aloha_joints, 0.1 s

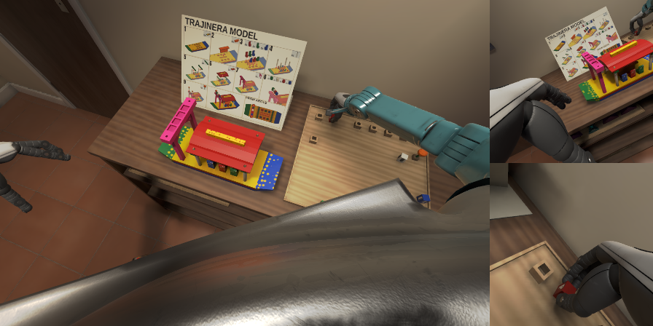R joints 26 48 -42 64 27 -35 50, 492 -490 34, 2 -1 -100, 91 -41 3, 15, tips 16 32 124, 21 63 125, 4 62 125. L joints 2 53 8 113 83 -77 -12, 375 326 263, -16 -25 -96, -84 54 0, 96, tips 15 12 123, 21 -106 124, 4 -106 125. Torso joints 464. Base. Head -17 63. Camera 87 -19 681, 43 -13 -89, -30 -96 0
[0.027, 0.932, 0.145, 1.964, 1.445, -1.350, -0.202, 1.00, 0.015, 0.012, 0.123, 0.021, -0.106, 0.124, 0.004, -0.106, 0.125, 0.445, 0.846, -0.738, 1.114, 0.465, -0.604, 0.877, 0.16, 0.016, 0.032, 0.124, 0.021, 0.063, 0.125, 0.004, 0.062, 0.125, 0.464, 0.000, 0.000, 0.000, -0.301, 1.099]

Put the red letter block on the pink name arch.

[0.026, 0.932, 0.146, 1.964, 1.446, -1.350, -0.202, 1.00, 0.015, 0.012, 0.123, 0.021, -0.106, 0.124, 0.004, -0.106, 0.125, 0.429, 0.894, -0.732, 1.262, 0.470, -0.675, 0.881, 0.00, 0.017, 0.043, 0.121, 0.021, 0.055, 0.123, 0.004, 0.057, 0.123, 0.464, 0.000, 0.000, 0.000, -0.299, 1.096]
